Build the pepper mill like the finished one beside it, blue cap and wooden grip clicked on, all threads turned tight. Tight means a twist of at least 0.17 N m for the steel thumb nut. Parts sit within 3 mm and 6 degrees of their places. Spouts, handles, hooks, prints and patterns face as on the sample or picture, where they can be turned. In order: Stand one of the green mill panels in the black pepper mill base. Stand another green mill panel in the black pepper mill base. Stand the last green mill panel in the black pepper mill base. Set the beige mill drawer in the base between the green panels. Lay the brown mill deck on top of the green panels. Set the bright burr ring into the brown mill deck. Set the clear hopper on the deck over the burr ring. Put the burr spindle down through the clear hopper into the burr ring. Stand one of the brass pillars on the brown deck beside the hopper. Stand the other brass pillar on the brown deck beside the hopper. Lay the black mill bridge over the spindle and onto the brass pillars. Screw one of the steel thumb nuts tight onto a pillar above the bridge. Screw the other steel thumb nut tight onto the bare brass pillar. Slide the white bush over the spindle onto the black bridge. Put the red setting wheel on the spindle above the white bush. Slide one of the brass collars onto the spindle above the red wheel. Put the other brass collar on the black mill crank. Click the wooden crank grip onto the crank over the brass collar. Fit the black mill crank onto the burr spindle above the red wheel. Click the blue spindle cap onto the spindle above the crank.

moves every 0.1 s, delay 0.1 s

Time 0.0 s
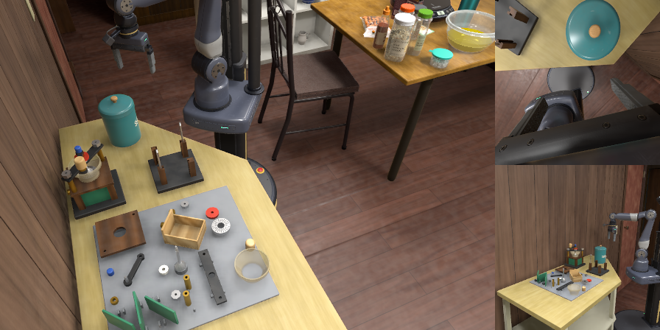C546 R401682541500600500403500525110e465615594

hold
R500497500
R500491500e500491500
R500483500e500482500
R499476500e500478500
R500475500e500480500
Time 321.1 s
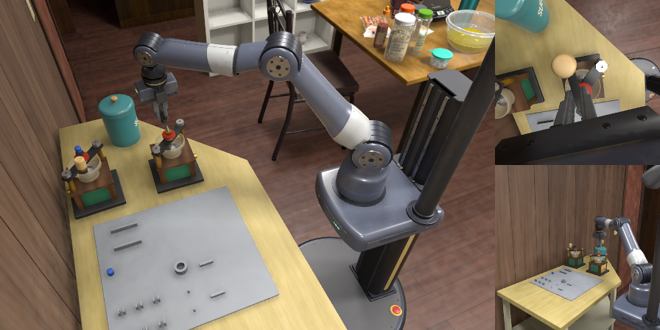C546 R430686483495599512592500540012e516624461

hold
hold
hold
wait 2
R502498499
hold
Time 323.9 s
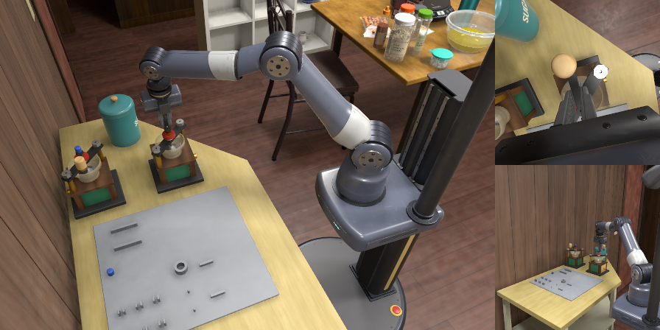C546 R431696483495599514594500535012e516624460

hold
hold
hold
R502500500499500500500
R502500500498499499500
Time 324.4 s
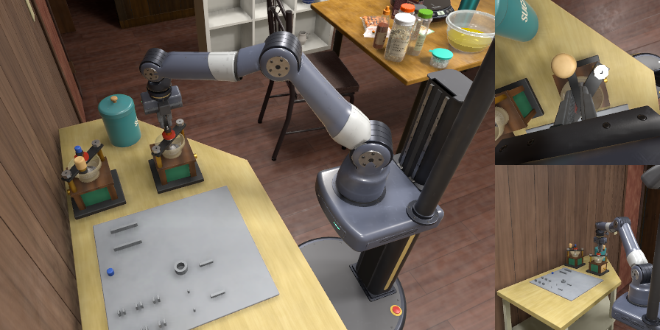C546 R431697483495599513594500535012e516624460

R501500501497499499500
R501500501497500499500
R501500500497500499500
R501500500497500499510
R501500500498500499500
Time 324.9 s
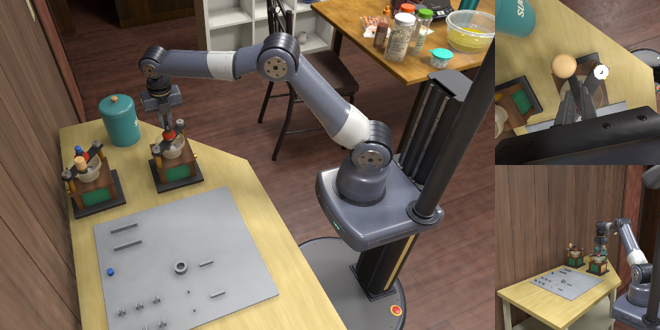C546 R431697483497600507593500536015e514626462

hold
hold
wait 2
R501487499
R500476495500498501509
R495473481499492502500
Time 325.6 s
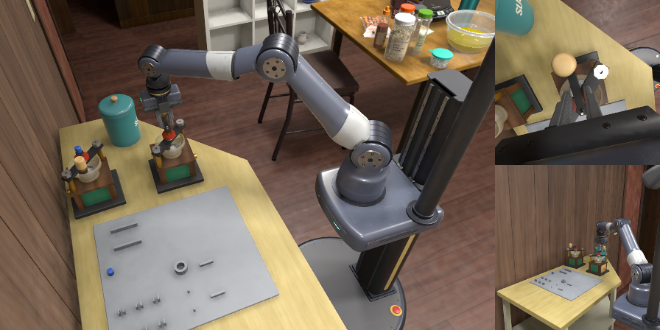C546 R431694483498600507593500536022e515625462

R491478464499485502500
R487492451499480504500
R485507445499478505500
R484517443500477505500
R484521445500477505500
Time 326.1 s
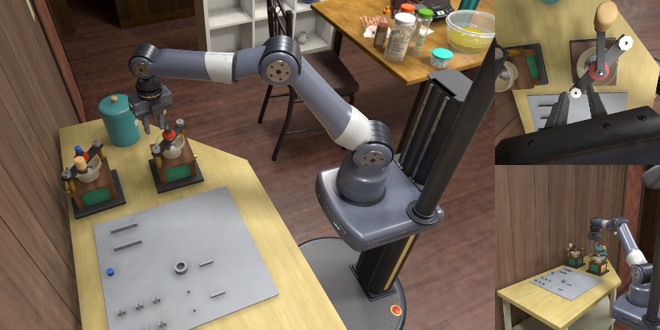C546 R425690460490599503577506563031e514625452

R485523445500477505500
R485522446501478505500
R485523446501478506500
R485522446501478506500
R486522447502479506500
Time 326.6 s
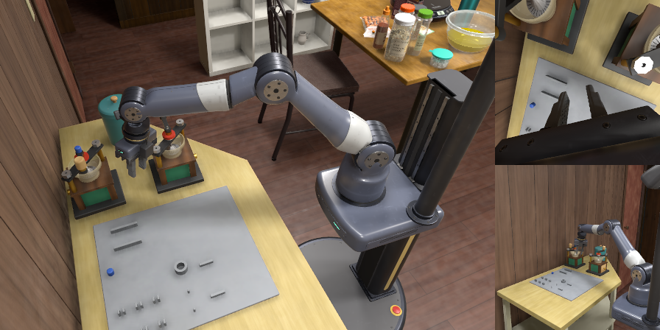C546 R416703431480598498543510590031e509631439

R485523446502478507500
R485523446503478507500
R485523446503478507500
R485524446503479507500
R486526448504480507500
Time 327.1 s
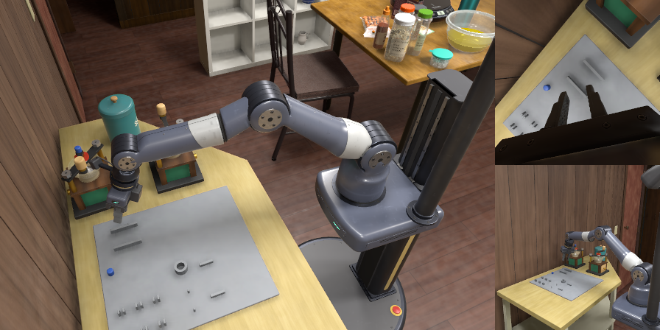C546 R408716401471595493502508600031e504643426

R487528453504482507500
R489528461503484506500
R493524475502489504500
R497520487501494502500
R499510495
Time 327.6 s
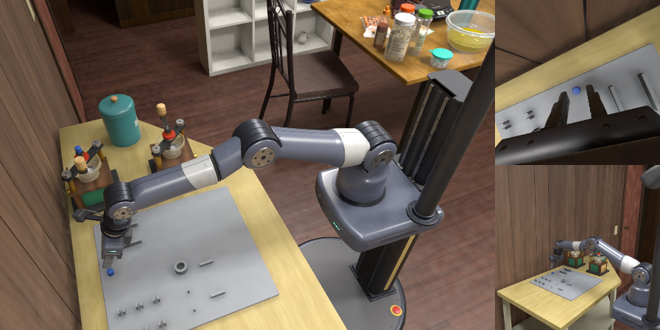C546 R402730381464593490474500597031e500659417

R500503499
hold
hold
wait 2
R501499503
hold
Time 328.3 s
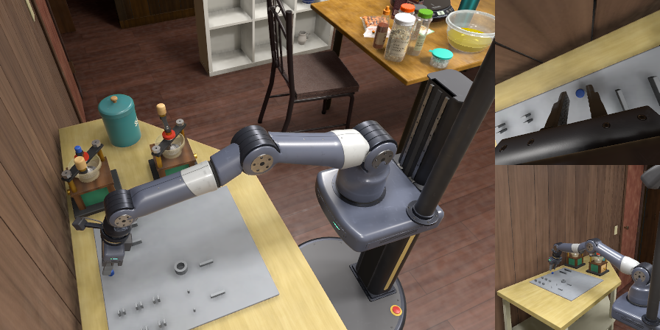C546 R401732380464593490473500596031e499660416

hold
hold
R501509500
R501518500
R501519500
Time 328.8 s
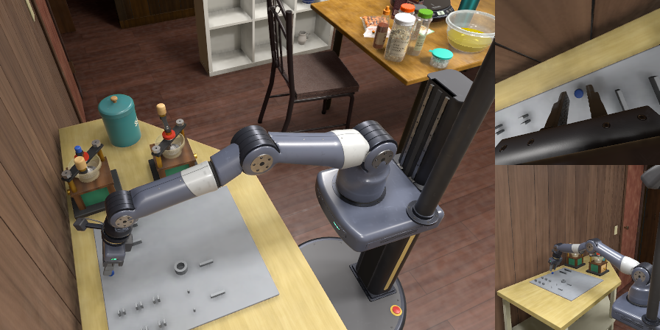C546 R401737380464593490473500596031e499662416

R501512501500500501500
R501507501
R501502501
hold
R501499501500500500468
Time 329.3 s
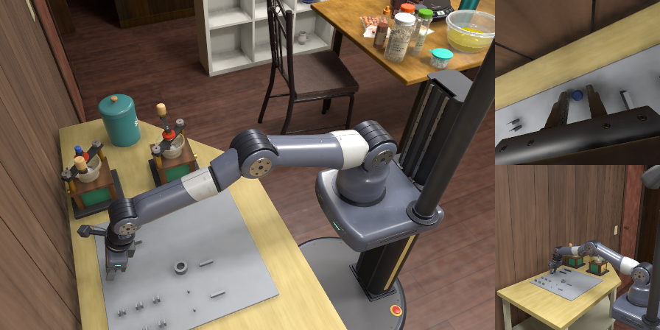C546 R401740380464593490473500596031e499663416

hold
hold
hold
hold
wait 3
R501489501
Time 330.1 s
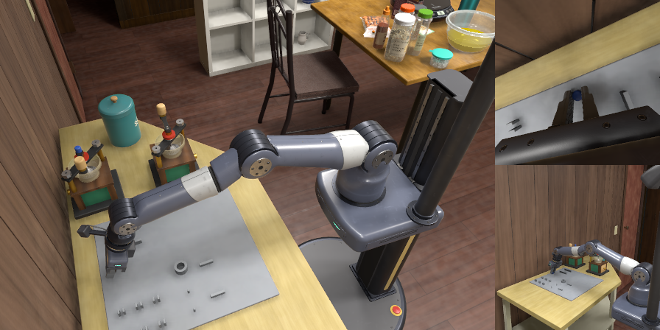C546 R401740380464593490473500596016e499663416

R502478503
R504466511500501500500
R507460520500503500500
R511458532500504500500
R514461542500505499500
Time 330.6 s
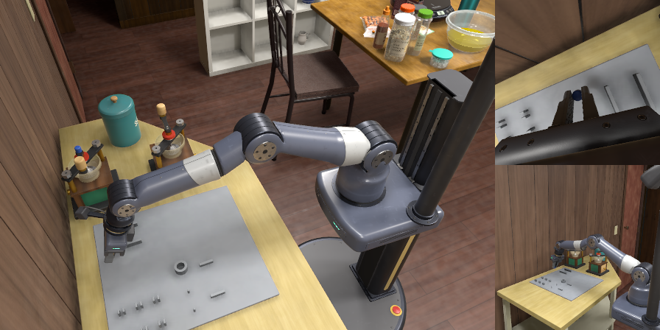C546 R404724388463592491477500597016e503648421

R516466549500506499500
R517471551500507499500
R518475552500507499500
R518476553501507500500
R518476553501506500500
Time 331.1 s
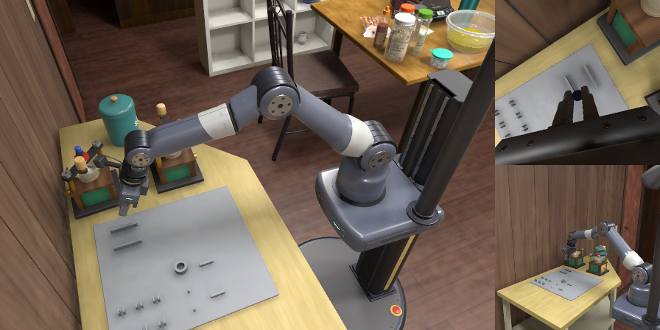C546 R413708415463593496489500599016e513627434

R518477553500506500500
R518477554500507499500
R518477553500507499500
R518477552501507500500
R518476554501507501500
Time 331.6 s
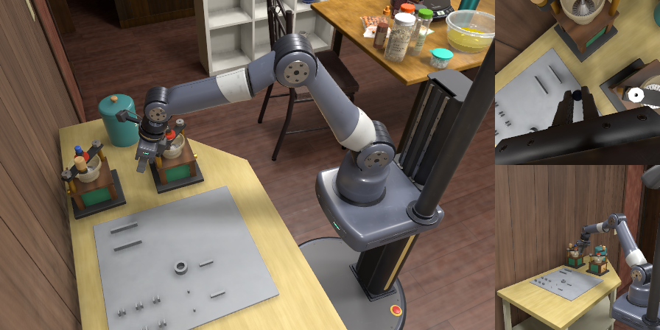C546 R422696444463593500501500600016e524615446

R518477553500507500500
R518478552500507500500
R518480550500506500500
R516484544500505500500
R512491535501505500500
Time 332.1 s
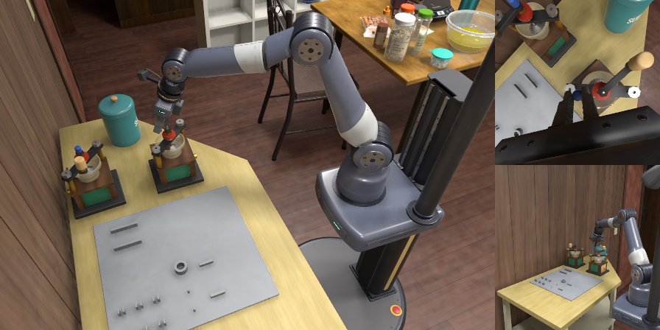C546 R431685471463593504513501599016e533609456

R508497524
R504499512
R502499504500501500500
hold
hold
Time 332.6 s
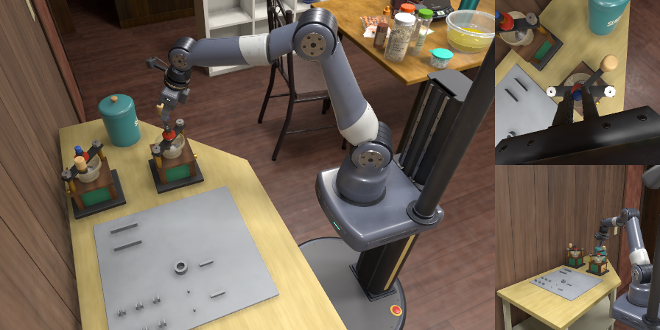C546 R433684477463593506516500599016e535609457

hold
hold
R501500499
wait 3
R501505499
R501511499
